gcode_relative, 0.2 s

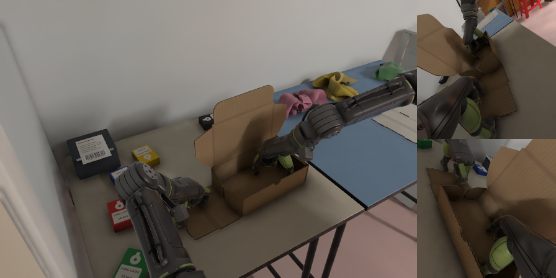R 534 16 17, 2 0 -100, 85 52 1, 52, tips 13 -1 124, 14 89 126, 6 44 65, -10 42 57, -22 41 52. L 545 258 2, 3 -7 -100, -21 97 -7, 35, tips 14 -12 110, 16 -80 109, 7 -43 74, -10 -40 67, -21 -39 59. Base. Camera 71 494 616, 69 -42 -59, -54 -84 -3

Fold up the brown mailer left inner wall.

T1 G91 G1 X0.5 Y0.2 Z-0.4 A0.0 B0.0 C0.0 S37.6
T1 M100 (thumb) -0.2 3.8 0.0
T1 M100 (index) -0.2 -4.3 -0.6
T1 M100 (ring) -0.1 0.0 0.9
T2 G91 G1 X0.4 Y-4.9 Z13.8 A0.0 B0.0 C0.0 S21.3
T2 M100 (thumb) 0.3 -1.1 -0.7
